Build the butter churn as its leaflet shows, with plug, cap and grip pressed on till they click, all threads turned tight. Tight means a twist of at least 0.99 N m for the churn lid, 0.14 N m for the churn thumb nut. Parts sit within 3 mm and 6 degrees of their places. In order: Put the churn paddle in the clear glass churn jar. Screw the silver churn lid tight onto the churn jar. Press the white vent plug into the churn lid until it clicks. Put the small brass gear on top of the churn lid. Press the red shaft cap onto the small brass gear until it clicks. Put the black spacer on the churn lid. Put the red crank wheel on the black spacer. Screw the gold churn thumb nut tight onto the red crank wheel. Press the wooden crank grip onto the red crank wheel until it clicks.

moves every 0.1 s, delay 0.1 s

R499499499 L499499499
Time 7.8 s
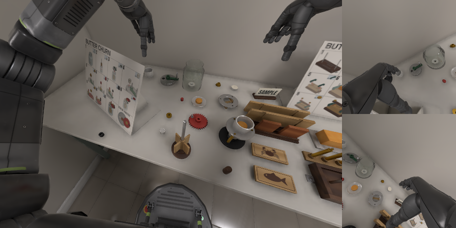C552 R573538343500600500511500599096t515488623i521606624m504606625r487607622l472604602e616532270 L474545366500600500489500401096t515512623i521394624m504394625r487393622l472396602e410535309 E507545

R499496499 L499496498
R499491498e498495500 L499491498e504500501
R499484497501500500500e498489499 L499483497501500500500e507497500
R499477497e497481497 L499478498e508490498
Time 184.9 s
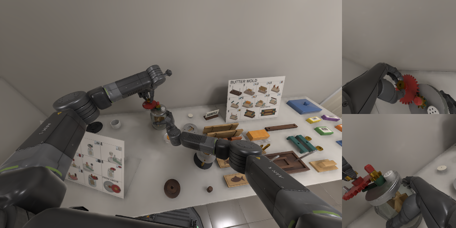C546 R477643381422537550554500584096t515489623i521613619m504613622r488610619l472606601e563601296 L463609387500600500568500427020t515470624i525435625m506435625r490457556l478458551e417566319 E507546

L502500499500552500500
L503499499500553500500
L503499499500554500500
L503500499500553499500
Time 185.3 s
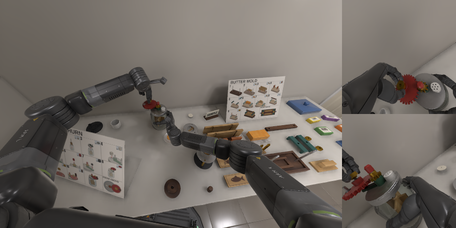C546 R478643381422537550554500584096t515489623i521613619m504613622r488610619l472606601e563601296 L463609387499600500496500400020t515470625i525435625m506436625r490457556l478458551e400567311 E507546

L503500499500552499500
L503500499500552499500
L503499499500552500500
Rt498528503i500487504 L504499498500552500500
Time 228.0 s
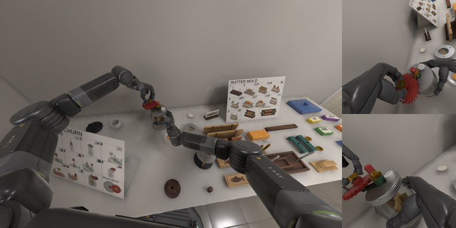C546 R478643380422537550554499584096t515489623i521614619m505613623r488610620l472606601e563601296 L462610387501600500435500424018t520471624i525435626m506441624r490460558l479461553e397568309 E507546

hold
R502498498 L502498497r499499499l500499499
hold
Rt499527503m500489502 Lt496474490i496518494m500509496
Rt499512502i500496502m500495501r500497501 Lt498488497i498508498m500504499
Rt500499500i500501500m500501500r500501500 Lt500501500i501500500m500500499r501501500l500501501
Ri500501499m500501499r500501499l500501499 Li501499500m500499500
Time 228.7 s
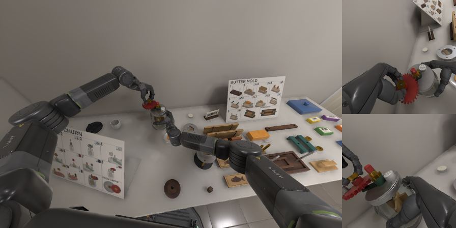C546 R477643380422538550554499584096t515489622i521614619m504613622r487610620l472606601e563601296 L462611387501600500440500420019t518471624i525435626m505440625r490459557l478459552e397568308 E507546

Rt500499499i500501498m500502498r500502499l500502498 Lt500501500i500498500m500498500
Rt500499499i500502498m500502498r500503498l500503498 Lt500501500i500498500m500498500
Rt500497498i500504497m500504498r500504497l500505497 Lt500503500i500497500m500497500
Rt500489494i500510493m500509494r500508494l500511491 Lt498506500i499495500m501491500r500501502l501501503
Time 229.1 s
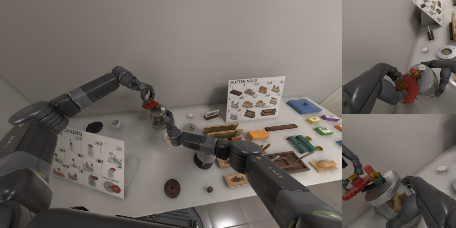C546 R478643380422538550554499584096t515487622i521616617m504615621r487613619l472608599e563601296 L462611387500600500439500420024t518474624i525433626m505437625r491460557l478460552e397568308 E507546

Rt502483491i500511492m500510492r500512491 Li499496499m501490500r499499505
Rt499486492i500508495m500507494 Lt497502500i499498499m501494500r499500505
Rt499492495i500502499l499504495 Ll500500502
Ri500498502 Lm500501500r500500502
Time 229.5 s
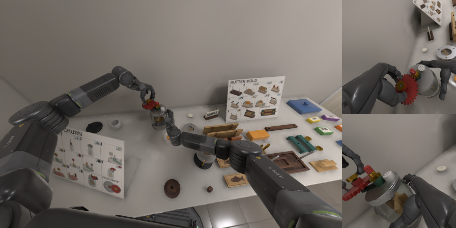C546 R477643381422538550554499584096t516471614i521627610m504625613r487624610l471618591e563601296 L462610387501600500439500421036t516479624i524428625m506428625r490460561l479461555e397568308 E507546

Rt500499499 Lr500500502l500500502
Lr500500502
L501498499r500500502l501500502
Rm500499500 L501492499r500500502
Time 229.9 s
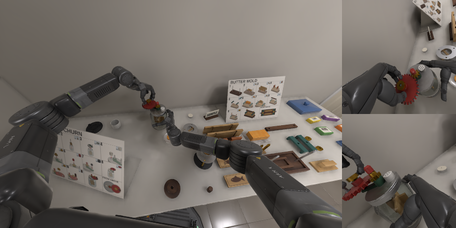C546 R477643380422538550554499584096t515469612i521625611m504626613r487626609l471619591e563601296 L462611387501600500439500421035t515478624i524428625m506428625r490460564l478461558e397568308 E507546

L501483499r500500502l500500502
L501479499l500500501
L501481498
R507496495 L501487498
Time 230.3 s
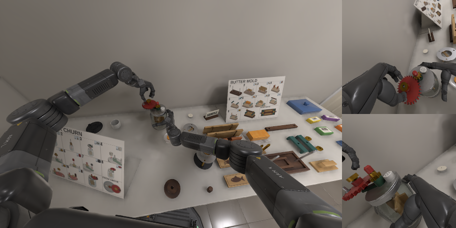C546 R477643380422538550554499584096t515469612i521625611m504625613r487626609l471619591e563601296 L462604387501600500439500421035t515478624i524428625m506428625r490460566l479461559e397565309 E507546

R516491489
R527486482
R533483478
R530485480
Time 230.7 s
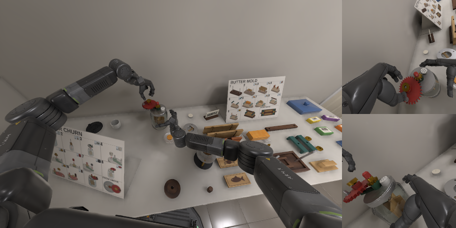C546 R485639376422538550554500584096t515469612i521625611m504625613r487626609l471619591e571600295 L462603387501600500439500421035t515478624i524428625m506428625r490460566l479461559e397565309 E507546

R521489486
R511494492
hold
hold
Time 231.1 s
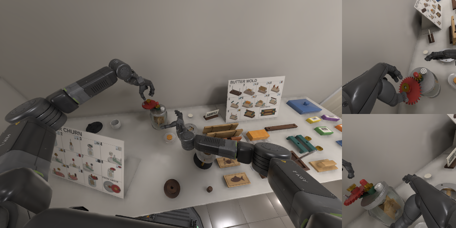C546 R492636371422538550554499584096t515469612i521625611m504625613r487626609l471619591e582598292 L461603387501600500439500421035t515478624i524428625m506428625r490460566l479461559e396565309 E507546

R501499499
hold
R503496500501500501500e502496502 L502496495
R508487507504498502500 L505491484
R515475515507497503500 L507485472
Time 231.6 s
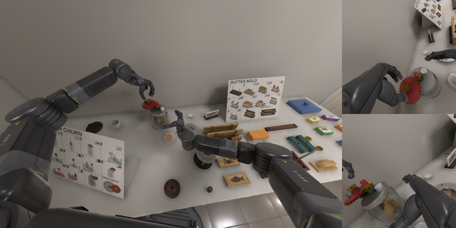C546 R492635371422537550554499584096t515469612i521625611m504625613r487626609l471619591e583597292 L462602386501600500439500421035t515478624i524428625m506428625r490460566l479461559e395565308 E507546

R524465523511496503500 L509479460
R528459527513494503500 L510477457
R531457529513492501500 L509480464e487490491
R530459528512490498500 L506487477
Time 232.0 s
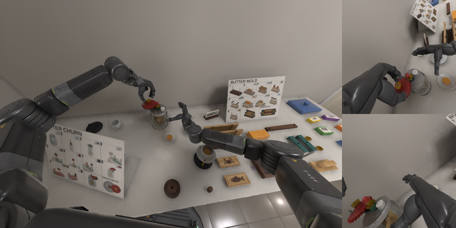C546 R499623380418527550549490587096t515469612i521625612m504625613r487626609l471619591e588594292 L465596374501600500439501420035t515478624i524428625m506428625r490460566l479461559e391563305 E507546

R524465522510487495500 L503494489
R516472514507485492500
R506481504504484489500
R498488496502484488500
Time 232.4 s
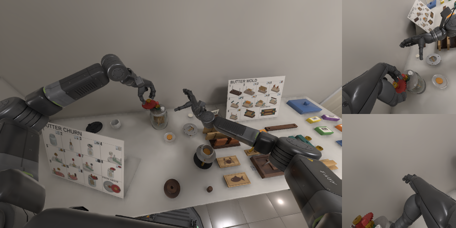C546 R509608389411528536530475592096t515469612i521625612m504625613r487626609l471619591e595588292 L466593368500600500439500420035t515478624i524428625m506428625r490460566l479461559e388560303 E507546

R494494490500484487500
R494499488498485486500
R498503489496487484500
R502506492495489484500
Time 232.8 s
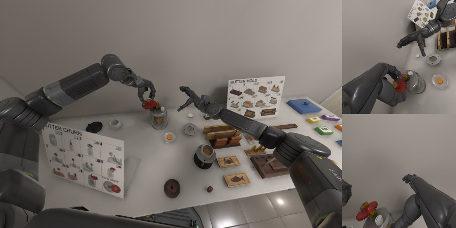C546 R507607386411542519507472596096t515469612i521625612m504625613r487626609l471619591e596583293 L466593368500600500439500421035t515478624i524428625m506428625r490460566l479461559e388560304 E507546

R508508494494492482500
R513510495494494481500
R518509498494497481500
R522511499493499481500
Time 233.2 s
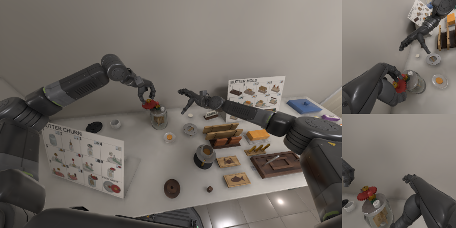C546 R510612383423563505490479597096t515469612i521625612m504625613r487626609l471619591e597568297 L466593368500600500439500421035t515478624i524428625m506428625r490460566l479461559e388560303 E507546

R523509500493501480500
R523508499494502480500
R522506496495502480500
R519505492495501480500e483460505
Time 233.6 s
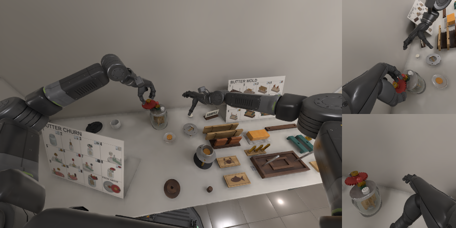C546 R519617383442581499486492599096t515469612i521625612m504625613r487626609l471619591e594551301 L466593368500600500439500421035t515478624i524428625m506428625r490460566l479461559e388560303 E507546

R515501489495501479500e483466504
R511499486496501479500e485471502
R508495486499502479500e488476500
R506492486500503479500e489481500
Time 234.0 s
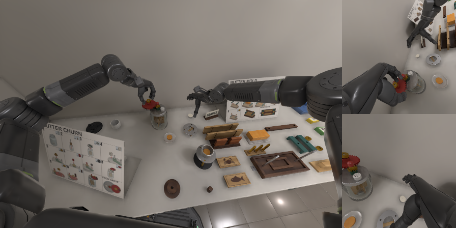C546 R527619379466594494487502599096t515469612i521625612m504625613r487626609l471619591e588537302 L466593368500600500439500421035t515478624i524428625m506428625r490460566l479461559e388561303 E507546

R506488489502504480500e490483499
R506485492504505483500e492486499
R506487495504504487500e494491500
R504491497502503492500e497496500
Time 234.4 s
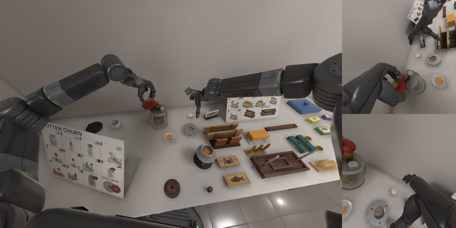C546 R531614375495600499494501600096t515469612i521625612m504625613r487626609l471619591e584528301 L466593368500600500439500421035t515478624i524428625m506428625r490460566l479461559e389560303 E507546

hold
R501498499
R501499498500500500500
R501499498
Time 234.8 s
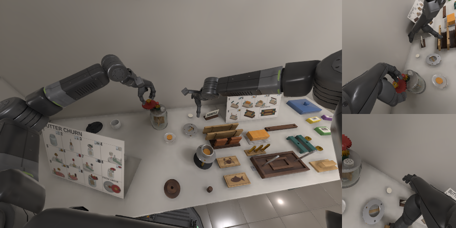C546 R531613375499600500496500600096t515469612i521625612m504625613r487626609l471619591e584528301 L466593368500600500439500421035t515478624i524428625m506428625r490460566l479461559e388561303 E507546

hold
B495498495
B484492484
B470485470
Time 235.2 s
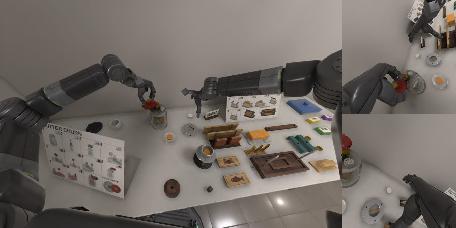C546 R531613375500600500496500600096t515469612i521625612m504625613r487626609l471619591e584528301 L466593368501600500439500421035t515478624i524428625m506428625r490460566l479461559e389561303 E507546

R504496493501500500500 B457480458
B449477451
B447476449
B450478452
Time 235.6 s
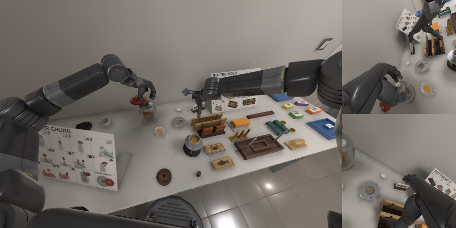C546 R532613374500600500496500600096t515469612i521625612m504625613r487626609l471619591e586527296 L466592366500600500439500421035t515478624i524428625m506428625r490460566l479461559e390560302 E507546

B459482459
B471487470
B486493485
hold
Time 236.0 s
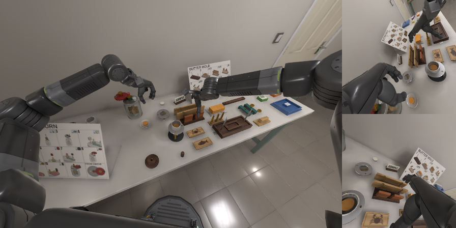C546 R531613376499600501496499600096t515469612i521625612m504625613r487626609l471619591e583528303 L465592369500600500439500421035t515478624i524428625m506428625r490460566l479461559e388561306 E507546

hold
hold
hold
hold
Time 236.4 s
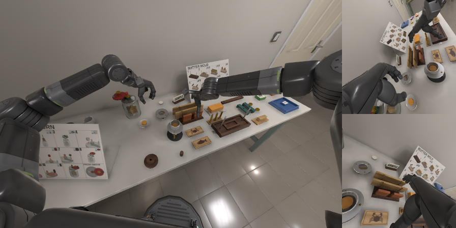C546 R531614375500600500496500600096t515469612i521625612m504625613r487626609l471619591e584528300 L466594368501600499439500421035t515478624i524428625m506428625r490460566l479461559e389561302 E507546

hold
hold
hold
hold
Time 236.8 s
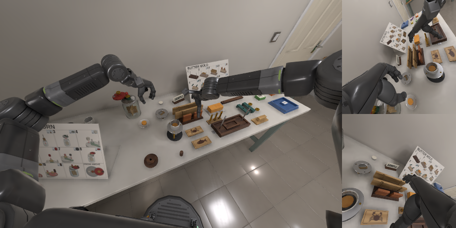C546 R531613375500600500496500600096t515469612i521625612m504625613r487626609l471619591e583528302 L466593368500600500439500421035t515478624i524428625m506428625r490460566l479461559e388561304 E507546

hold
L505497486500497500500t500501500i499499500m500498500
L510495471500494500500
L515492457500491500500
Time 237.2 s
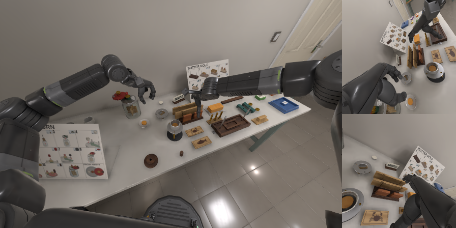C546 R531613375500600500496500600096t515469612i521625612m504625613r487626609l471619591e584528301 L466593366500600500440500420035t515478624i524428625m506428625r490460566l479461559e388560303 E507546

L517492449500489500500t500501500i500499500
L519492445500488500500
L520492445500488500500
L520492446500488501500e514490513
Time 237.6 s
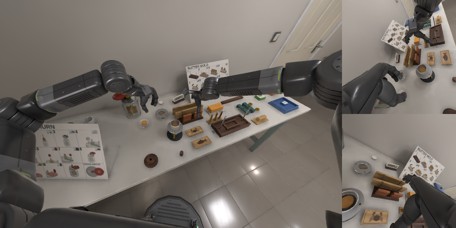C546 R531613375500600500496500600096t515469612i521625612m504625613r487626609l471619591e584528301 L473591348501600500452501412038t515479624i523427625m506427625r490460566l479461559e387559302 E507546

L521493444500487501500
L523499445499486500500
L526507450499484500500e547497531
L530520461499483500500e557491531
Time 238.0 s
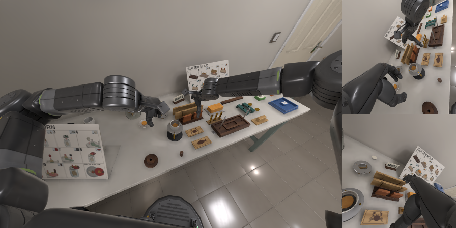C546 R531614375500600500496500600096t515469612i521625612m504625613r487626609l471619591e583528302 L482590324501600501471501404038t515479624i523427625m506427625r490460566l479461559e400557312 E507546

L533533474499482501500e560485529
L531542491500484501500e553484521
L528549503500485501500e548492515
L525549511500486500500e541508510
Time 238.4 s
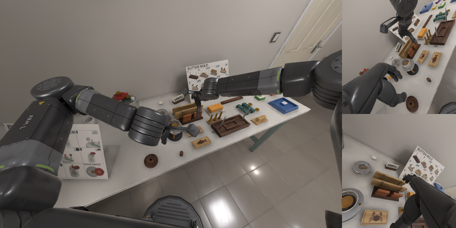C546 R531614375500600500496500600096t515469612i521625612m504625613r487626609l471619591e583528302 L492601316500600500491500400038t515480624i523427625m506427625r490460566l479461559e417552320 E507546

L524549513500487499500e535523507
L523549513500488499500e531531504
L524550513500488500500
L523548513500488500500
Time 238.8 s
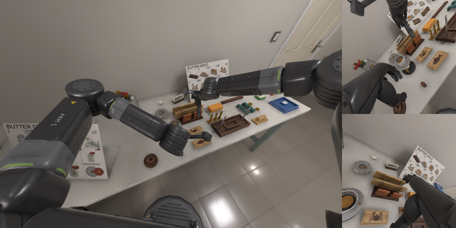C546 R531613375500600500496500600096t515469612i521625612m504625613r487626609l471619591e583528301 L502620321500600500510500400038t515480624i523427625m506427625r490460566l479461559e432558323 E507546

L522544512500489500500
L517534510501492499500
L511523506501494499500e514513497
L504510502e508505498
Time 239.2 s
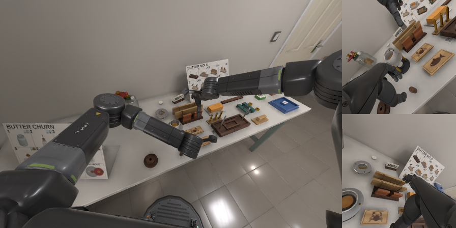C546 R531613375500600500496500600096t515469612i521625612m504625613r487626609l471619591e583528301 L511639327500600500525500403038t515480624i523427625m506427625r490460566l479461559e444572322 E507546

L501503500500499500500
hold
hold
hold
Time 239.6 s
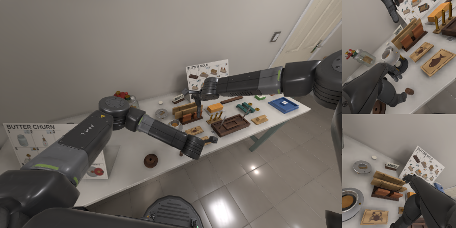C546 R531613375500600500496500600096t515469612i521625612m504625613r487626609l471619591e583528301 L512642327500600500527500404038t515480624i523427625m506427625r490460566l479461559e445573322 E507546

hold
hold
L498499500
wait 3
L498509496
L497520493
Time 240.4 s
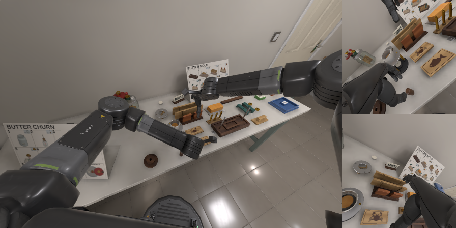C546 R531613375500600500496500600096t515469612i521625612m504625613r487626609l471619591e583528301 L512642328500600500527500404038t515480624i523427625m506427625r490460566l479461559e445573322 E507546

L496526493
L498524496
L499520498e503509497
L499517498
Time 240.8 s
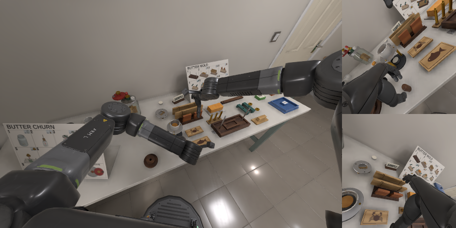C546 R531613375500600500496500600096t515469612i521625612m504625613r487626609l471619591e583528301 L511652326500600500527500404038t515480624i523427625m506427625r490460566l479461559e446579320 E507546

L499509499
hold
hold
hold
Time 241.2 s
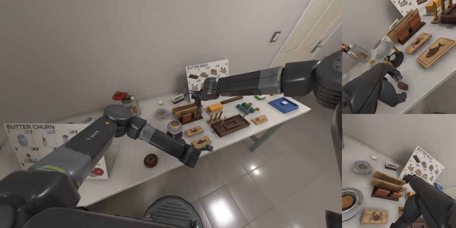C546 R531613375500600500496500600096t515469612i521625612m504625613r487626609l471619591e583528301 L511655326500600500527500404038t515480624i523427625m506427625r490460566l479461559e446580320 E507546

Lt500495500i500505500m500505500
hold
Lt500495500i500505500m500505500
Lt500496500i500505500m500505500
Lt500496500i500505500m500505500
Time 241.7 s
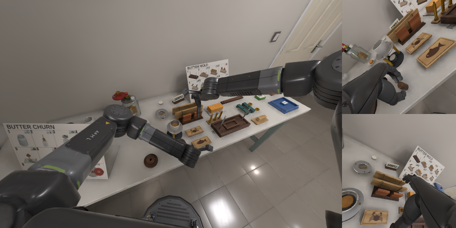C546 R531613375500600500496500600096t515469612i521625612m504625613r487626609l471619591e583528301 L511655326500600500527500404026t515474624i523433625m506433625r490460566l479461559e446580320 E507546

Lt500496500i500505500m500505500
Lt500496500i500505500m500505500
Lt500496500i500505500m500505500
Lt500496500i500505500m500505500
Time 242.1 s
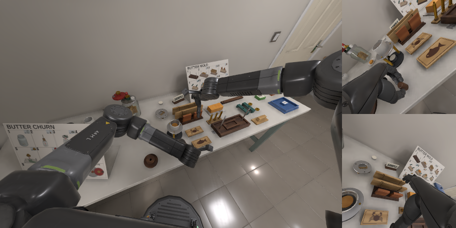C546 R531613375500600500496500600096t515469612i521625612m504625613r487626609l471619591e583528301 L511655326500600500527500404017t515470624i524438625m506438625r490460566l479461559e446580320 E507546

Lt500501500i500501500m500505500
Lt500501500m500505500
Lt500497499i500502499m500500499
Lt501490498i499505499m500501499r500500499l500500499
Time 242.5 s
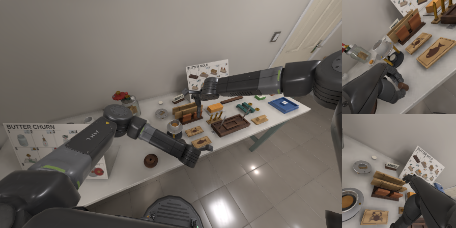C546 R531613375500600500496500600096t515469612i521625612m504625613r487626609l471619591e583528301 L511655326500600500527500404014t515471625i524440625m506443626r490460566l479461559e446580320 E507546

Lt501486496i499506498m500502498r500500497l501500497
Lt501488497i499506498m500504498
Li499507498r500500497l501499497
Lr500500497l501499497
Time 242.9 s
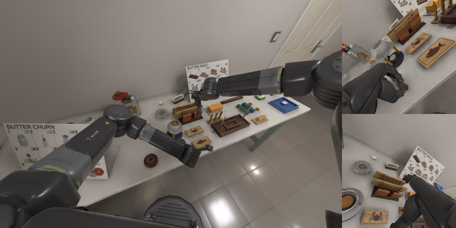C546 R531613375500600500496500600096t515469612i521625612m504625613r487626609l471619591e583528301 L511655326500600500527500404011t515468624i524440626m506442625r490460563l479461557e446580320 E507546

hold
Lr500500497l500500498
L500497499
L499486500t501489497r500499497l500500498
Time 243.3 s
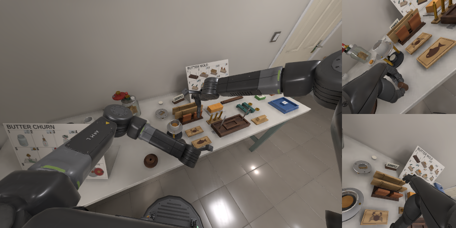C546 R531613375500600500496500600096t515469612i521625612m504625613r487626609l471619591e583528301 L511655326500600500527500404011t515468624i524440626m506442625r490460559l479460554e446580320 E507546

L496474500i498508498l500499498
L480466503500498500500m500505498r500499498e478479507
L463465506500497500500t502488496i498508497r500499498e463476506
L451466509500496500500t502487496l500499499e451472504
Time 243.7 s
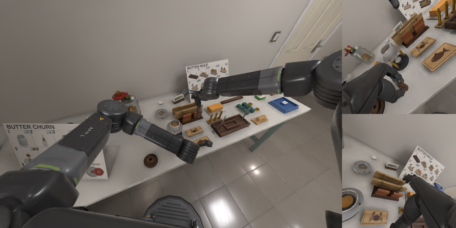C546 R531613375500600500496500600096t515469612i521625612m504625613r487626609l471619591e583528301 L504644327500600500529500404011t515468624i524440626m506443625r490459557l479459552e438573322 E507546

L448467509500496500500t502485496i499509497r499499499
L449467509500496500500i499509497r499498499
L450467509500497500500t502486496
L450468509500497500500m499506498e447472485
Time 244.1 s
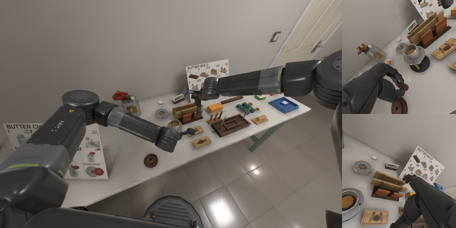C546 R531613375500600500496500600096t515469612i521625612m504625613r487626609l471619591e583528301 L486632330500600500533500406011t515467624i524440626m507442625r490457556l478458551e422565321 E507546

L450467509500496500500
L450467509500496501500
L450467509500496501500
L450468509500496500500
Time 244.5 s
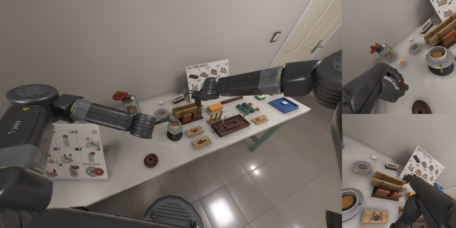C546 R531613375500600500496500600096t515469612i521625612m504625613r487626609l471619591e583528301 L464618334500600500538500408010t515467624i524440626m506443625r490457556l478458551e396553310 E507546

L450468511500496500500e455482462
L451470515500496500500e460485461
L452472521500496501500e466488463
L454477528500496501500
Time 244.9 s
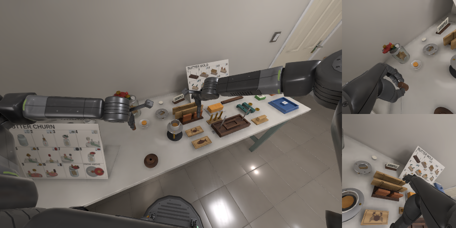C546 R531613375500600500496500600096t515469612i521625612m504625613r487626609l471619591e584528302 L446607339501600500542500409010t515467624i524440626m506444625r490457556l478458551e383548298 E507546

L456481534500496501500
L460487541500496500500
L463491546501496500500
L467495548501496500500
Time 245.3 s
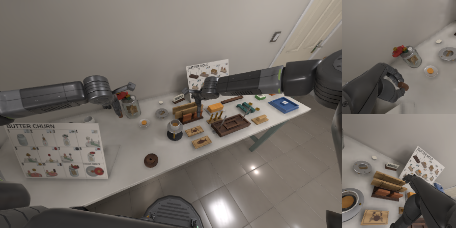C546 R531613375500600500496500600096t515469612i521625612m504625613r487626609l471619591e584528302 L429600354501600500547499412010t515467624i524440626m506444625r490457556l478458551e375547288 E507546

L469496549501496501500e507498510
L470497550501496501500i498510496m500504498e510495513
L470497550501496501500
L470499550501496500500
